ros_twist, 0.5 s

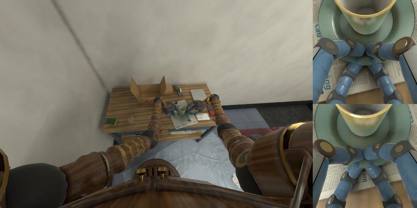R 663 -389 29, 1 66 -75, 71 -53 -45, 13, tips 0 -16 174, 15 -3 175, -2 17 176, -18 0 176. L 663 -244 29, 1 -65 -76, -72 -53 45, 13, tips 0 15 176, 15 0 175, -1 -17 176, -17 0 176. Camera 110 -10 995, 57 -4 -82, -7 -100 0

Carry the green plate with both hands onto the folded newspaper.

right_twist: {linear: {x: 0.000, y: 0.000, z: 0.000}, angular: {x: 0.00, y: 0.00, z: 0.00}}
right_gripper: {position: 0.017}
right_thumb: {thumb_x: 0.000, thumb_y: -0.005, thumb_z: 0.001}
right_index: {index_x: 0.004, index_y: 0.002, index_z: 0.000}
right_middle: {middle_x: 0.000, middle_y: 0.007, middle_z: 0.001}
right_ring: {ring_x: -0.007, ring_y: 0.000, ring_z: 0.001}
left_twist: {linear: {x: 0.000, y: 0.000, z: 0.000}, angular: {x: 0.00, y: 0.00, z: 0.00}}
left_gripper: {position: 0.022}
left_thumb: {thumb_x: 0.000, thumb_y: 0.010, thumb_z: -0.001}
left_index: {index_x: 0.011, index_y: -0.001, index_z: 0.000}
left_middle: {middle_x: -0.001, middle_y: -0.012, middle_z: 0.001}
left_ring: {ring_x: -0.011, ring_y: 0.000, ring_z: 0.000}
